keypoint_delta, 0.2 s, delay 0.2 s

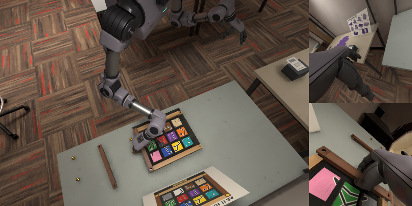R -114 979 252, 1 100 0, -90 1 -43, 19, tips 15 28 124, 22 62 125, 5 62 125, -12 42 56, -28 39 51. L 451 754 862, 0 100 0, -94 0 34, 96, tips 15 12 123, 26 -105 124, 5 -106 125, -16 -106 122, -40 -102 103. Base. Camera 1031, -4 87 49, 100 5 0

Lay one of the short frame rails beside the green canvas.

R500504500486500493513500506t502519494i499491497m500492497r500501499l500501499 L500500500t500500500i500500500m500500500 B500500500
